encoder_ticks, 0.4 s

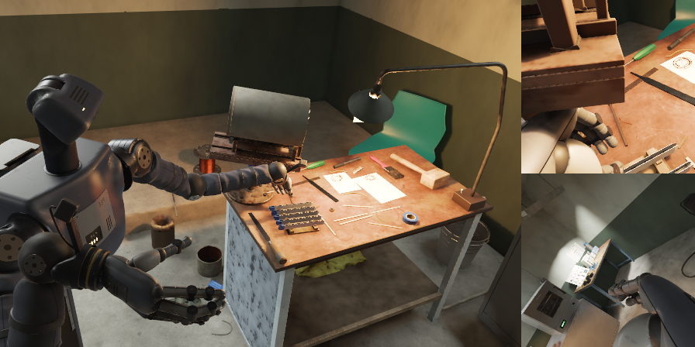R joints 62 44 -1 128 51 -92 116, 510 -252 644, 65 76 -10, 75 -65 -10, 96, tips 15 -12 123, 21 106 124, 4 106 125, -13 107 122, -28 104 102. L joints 15 44 24 61 -6 -71 97, 425 788 96, 37 21 -90, 50 -87 0, 16, tips 15 -32 124, 21 -63 125, 4 -62 125, -12 -64 122, -28 -66 109. Torso joints 729. Base. Camera 722 -706 1135, -23 81 -54, 94 32 7
2748,2547,2040,3500,2634,1001,3370,96,15,-12,123,21,106,124,4,106,125,-13,107,122,-28,104,102,2220,2544,2317,2747,1981,1236,3147,16,15,-32,124,21,-63,125,4,-62,125,-12,-64,122,-28,-66,109,729,0,0,2048

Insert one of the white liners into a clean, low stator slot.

2748,2546,2038,3498,2632,1002,3370,96,15,-12,123,21,106,124,4,106,125,-13,107,122,-28,104,102,2265,2542,2290,2681,1962,1271,3159,16,15,-31,124,21,-62,125,4,-62,125,-12,-64,122,-28,-66,109,729,0,0,2048
